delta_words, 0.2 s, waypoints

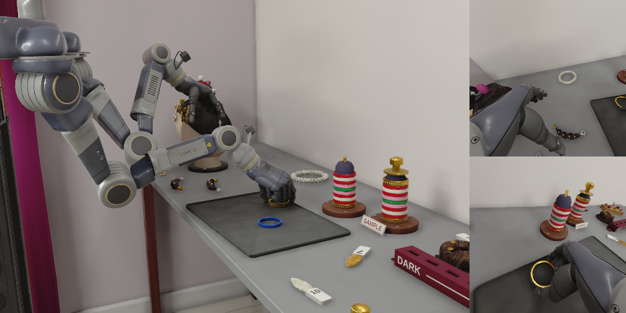R 110 430 1325, 16 92 36, 92 0 -40, 37, tips 16 9 125, 16 79 126, 6 43 71, -9 41 63, -21 40 57. L -93 228 1547, 22 94 -26, -75 0 -66, 96, tips 15 12 123, 21 -106 124, 4 -106 125, -13 -107 122, -28 -104 102. Base. Camera 1209, -1 22 97, 100 3 0

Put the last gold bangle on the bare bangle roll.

R right 10 up 20 tipaway 0 close 14t500505499i500496500m500500499r500500499l500500499 L right 0 B500500500
